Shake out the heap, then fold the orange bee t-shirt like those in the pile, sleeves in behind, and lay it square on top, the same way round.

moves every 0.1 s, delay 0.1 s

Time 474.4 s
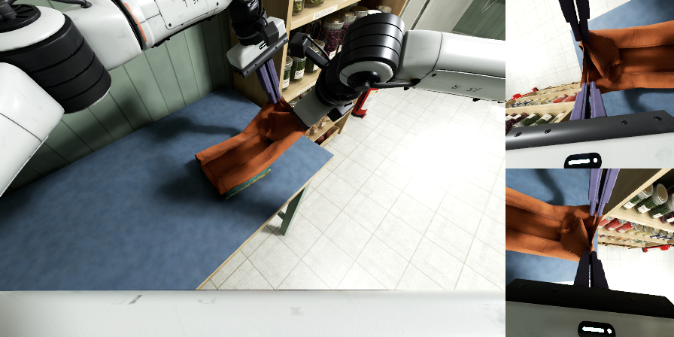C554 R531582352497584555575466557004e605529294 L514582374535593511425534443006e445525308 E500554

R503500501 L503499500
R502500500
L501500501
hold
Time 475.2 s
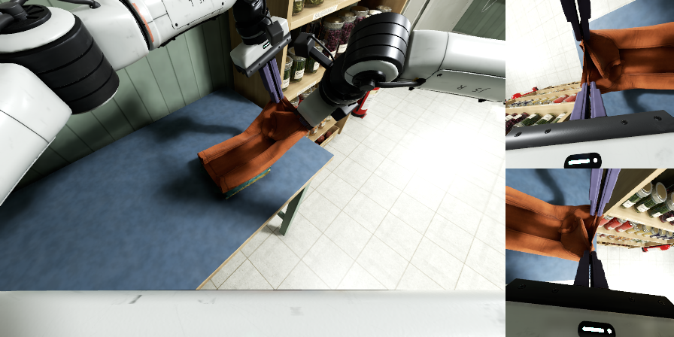C554 R532582353497584555575466557004e606529293 L516582374534593511426534442006e446525308 E500554

R493496497 L492496496499501501500
R490495495499501500500 L490495494
R488494493 L488494493
R487493492498500501500 L487494493499500501500
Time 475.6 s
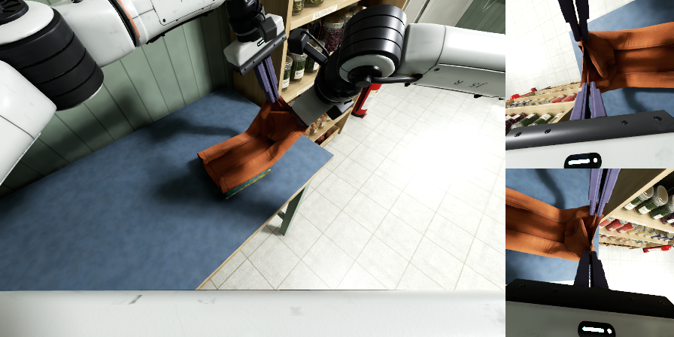C554 R528580351496584554575467557004e604528294 L512581372534594510425533443006e442524308 E500554

R487494492 L487494493498501501500
R488496492498501501500 L488495492
R487497492e489493506 L488497492498501500500
R487497492499501500500 L488498492498501500500
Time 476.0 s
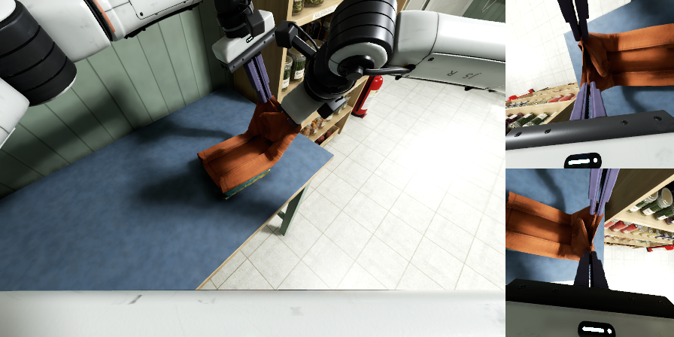C554 R523578347495586552576469558004e600527297 L506578369533594508424531443006e435523308 E500554

R487498491498501500500 L487498492498501500500
R487499491498501500500 L486498492497501500500
R487499492498501500500 L486499491497501500500
R486499492498501500500 L487499491497501500500e487495497
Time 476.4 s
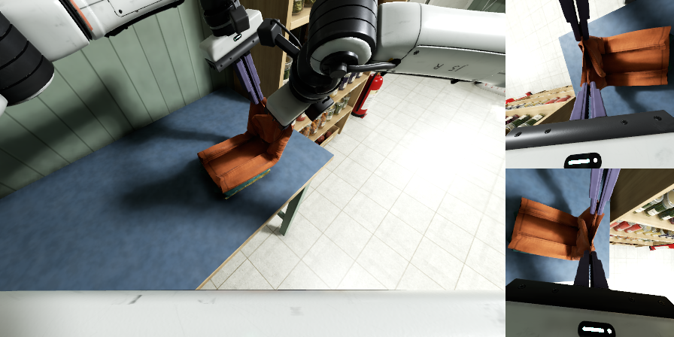C554 R517577343496587550576470558004e595524300 L501577365533594504424529443006e429522307 E500554

R486499491498501500500 L487499491497501500500e486496496
R487499491 L487499491498501500500
R487500491499500500500 L487501491498501500500
R487501491498501500500 L487502491498501499500
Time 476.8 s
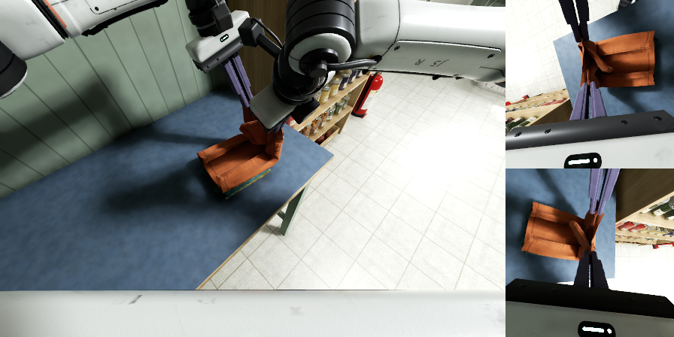C554 R511577339497588548577472558004e589523303 L495577361534594500423528443006e422521306 E500554

R487503491498501500500 L487503491497501499500
R487504491 L487504491
R488505491498501500500 L488505491498501500500
R488506491 L488505492498501499500
